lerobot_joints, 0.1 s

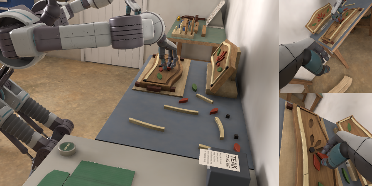R joints 139 12 -101 101 66 -59 49, 723 222 61, 12 -12 -99, 69 72 0, 15, tips 21 38 154, 33 74 155, 9 74 155. L joints 147 111 -86 104 110 -84 -34, 454 682 175, 0 0 -100, -86 51 0, 19, tips 21 -38 154, 34 -77 155, 9 -77 155. Torso joints 274. Camera 721 -1272 609, -9 89 -44, 99 13 6
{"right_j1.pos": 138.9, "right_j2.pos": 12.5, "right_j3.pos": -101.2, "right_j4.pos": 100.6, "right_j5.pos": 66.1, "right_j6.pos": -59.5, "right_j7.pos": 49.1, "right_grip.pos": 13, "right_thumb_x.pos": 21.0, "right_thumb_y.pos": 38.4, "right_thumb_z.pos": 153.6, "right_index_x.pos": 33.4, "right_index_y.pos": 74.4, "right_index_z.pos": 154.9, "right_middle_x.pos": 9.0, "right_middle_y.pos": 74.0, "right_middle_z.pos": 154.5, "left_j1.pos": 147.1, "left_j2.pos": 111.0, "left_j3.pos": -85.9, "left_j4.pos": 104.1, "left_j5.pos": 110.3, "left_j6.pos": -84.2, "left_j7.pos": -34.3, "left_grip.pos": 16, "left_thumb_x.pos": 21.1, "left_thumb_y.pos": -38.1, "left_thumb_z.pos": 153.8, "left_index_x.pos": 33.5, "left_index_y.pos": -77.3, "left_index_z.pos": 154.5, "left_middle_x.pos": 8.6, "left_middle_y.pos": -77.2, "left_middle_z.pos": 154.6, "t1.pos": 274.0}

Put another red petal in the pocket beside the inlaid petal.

{"right_j1.pos": 138.8, "right_j2.pos": 12.3, "right_j3.pos": -101.2, "right_j4.pos": 100.7, "right_j5.pos": 65.8, "right_j6.pos": -59.6, "right_j7.pos": 49.4, "right_grip.pos": 0, "right_thumb_x.pos": 21.4, "right_thumb_y.pos": 46.3, "right_thumb_z.pos": 151.9, "right_index_x.pos": 32.9, "right_index_y.pos": 70.3, "right_index_z.pos": 153.4, "right_middle_x.pos": 8.4, "right_middle_y.pos": 71.2, "right_middle_z.pos": 153.4, "left_j1.pos": 147.1, "left_j2.pos": 111.0, "left_j3.pos": -85.9, "left_j4.pos": 104.1, "left_j5.pos": 110.3, "left_j6.pos": -84.2, "left_j7.pos": -34.3, "left_grip.pos": 16, "left_thumb_x.pos": 21.1, "left_thumb_y.pos": -38.2, "left_thumb_z.pos": 153.8, "left_index_x.pos": 33.6, "left_index_y.pos": -77.1, "left_index_z.pos": 154.9, "left_middle_x.pos": 8.6, "left_middle_y.pos": -77.2, "left_middle_z.pos": 154.7, "t1.pos": 274.0}
